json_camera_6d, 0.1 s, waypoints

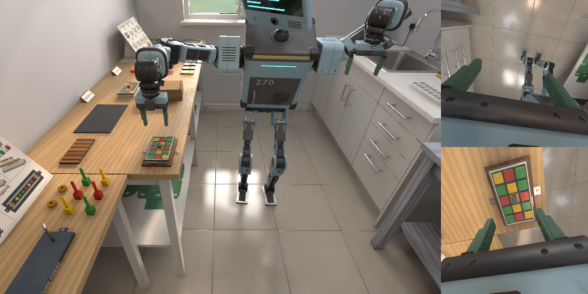R -256 -98 989, -1 79 61, 100 2 0, 71. L 595 -316 1051, -1 80 60, -100 -4 5, 110. Base. Camera 675, 1 -80 -60
{"right": {"position": [-0.256, -0.098, 0.989], "rotation": [0.009, -0.615, 0.789, 1.000, 0.016, 0.000], "gripper": 0.071}, "left": {"position": [0.595, -0.316, 1.051], "rotation": [-0.063, 0.600, -0.798, -0.998, -0.043, 0.046], "gripper": 0.110}, "base": [0.000, 0.000, 0.000]}

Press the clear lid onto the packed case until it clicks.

{"done": true}
